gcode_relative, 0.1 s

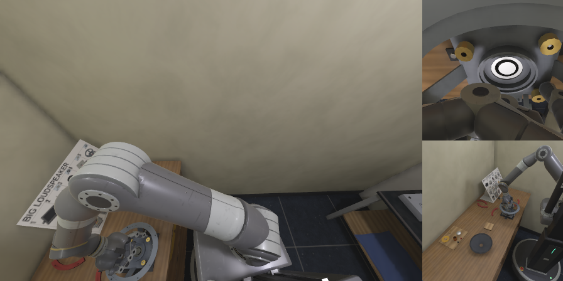R 110 452 72, -18 -35 -92, 94 -34 -5, 18, tips 0 30 123, 30 -53 61, 0 71 182, -30 -55 58. Base. Camera 16 142 864, 64 -13 -75, -20 -98 0

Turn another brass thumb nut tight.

G91 G1 X-8.1 Y-3.7 Z-0.8 A0.0 B0.0 C0.0 S17.2
M100 (thumb) 0.0 -0.1 2.1
